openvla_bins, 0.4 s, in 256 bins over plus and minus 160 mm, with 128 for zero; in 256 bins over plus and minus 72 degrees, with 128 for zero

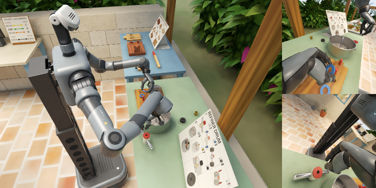R 21 201 1044, 2 74 67, -98 -11 15, 4, tips 17 37 124, 25 59 125, 6 57 125, -13 40 66. L 33 -30 1368, -41 90 13, -84 -43 32, 31, tips 17 -22 123, 26 -69 124, 6 -70 125, -13 -42 57. Base. Camera 1011, -2 -74 -67

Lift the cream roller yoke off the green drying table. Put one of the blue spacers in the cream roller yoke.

130 130 133 127 122 123 66 128 116 128 128 137 129 128 138 129 128 128 128 128 128 128 128 128 128 44 128 128 128 128 128 128 128 128 128 128 128 128 128 128 128
